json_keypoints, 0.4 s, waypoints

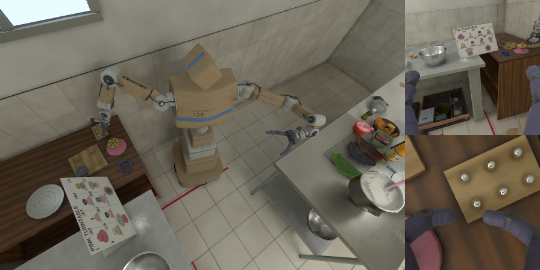R -84 -723 55, -4 -40 -91, -99 12 0, 30, tips 0 -27 130, 0 19 131. L 435 291 368, 7 -99 -7, -100 -7 -5, 126, tips 0 75 146, 0 -74 147. Base. Camera 786 -300 1235, -48 20 -85, 27 96 7
{"right": {"points": [-78.8, -674.4, 165.1, -59.3, -725.6, 55.4, -108.8, -719.8, 55.3], "thumb": [0.0, -27.4, 130.4], "index": [0.0, 19.0, 130.8]}, "left": {"points": [425.9, 410.6, 376.6, 362.1, 286.0, 364.8, 507.6, 296.5, 371.7], "thumb": [0.0, 74.5, 146.0], "index": [0.0, -74.1, 146.5]}, "base": [0.0, 0.0, 0.000]}

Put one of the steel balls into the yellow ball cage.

{"right": {"points": [-84.7, -677.8, 154.6, -70.0, -728.2, 44.9, -109.5, -724.0, 44.8], "thumb": [0.0, -20.2, 129.0], "index": [0.0, 14.1, 128.7]}, "left": {"points": [426.1, 411.0, 376.6, 362.4, 286.4, 364.8, 507.9, 296.9, 371.8]}, "base": [0.1, 0.2, 0.000]}
